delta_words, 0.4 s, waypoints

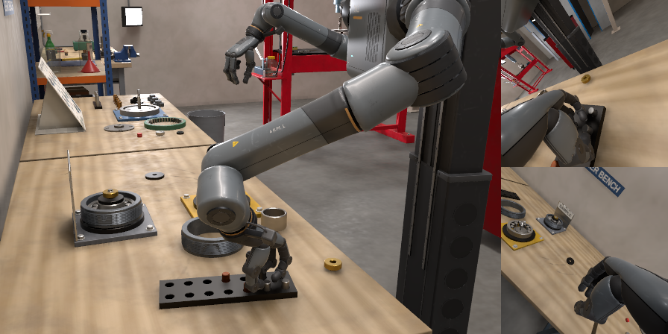R -31 225 1639, 0 100 1, -89 0 -47, 17, tips 17 30 124, 25 63 125, 6 63 125, -13 40 67. L 29 474 808, -1 100 1, -58 0 -81, 10, tips 17 -28 108, 26 -65 109, 6 -44 75, -13 -41 66. Camera 492, 0 30 95, 100 0 0

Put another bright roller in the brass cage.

R right 0 close 1t501500500i500500500r500500500 L down 1 tipaway 0 close 7t500495500i499505500m500500500r500500500
